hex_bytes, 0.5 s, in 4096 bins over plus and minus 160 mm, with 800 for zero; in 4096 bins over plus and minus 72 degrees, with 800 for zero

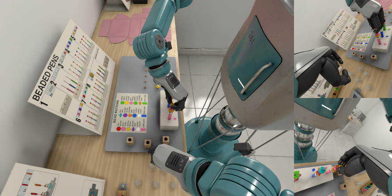R 85 486 298, -1 100 1, 69 1 -72, 7, tips 15 35 124, 24 57 125, 6 57 125. L 48 448 85, 0 100 1, 85 0 -53, 13, tips 17 -27 106, 17 -66 107, 6 -44 74. Base. Camera 660, -1 84 55, 100 1 0

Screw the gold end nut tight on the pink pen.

8037FC803804807D2FFFF80080D7FA800800800800800800800800800800800800DD2800800800800800800800800800800800800
